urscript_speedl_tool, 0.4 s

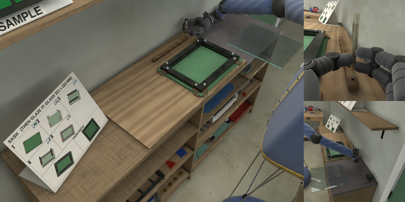R 210 1039 1586, -84 8 -54, -54 -10 83, 1, tips 0 -13 158, 15 11 160, -15 11 160. Base. Camera 1124, 0 73 69, 100 0 0

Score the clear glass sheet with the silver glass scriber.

speedl(in_tool([-0.031, -0.001, -0.005, 0.00, 0.00, 0.00]), a=5)
rq_move(255)
set_thumb([0.000, -0.002, 0.002])
set_index([0.000, 0.000, 0.000])
set_middle([0.000, -0.002, -0.003])
set_base([0.000, 0.000, 0.000])
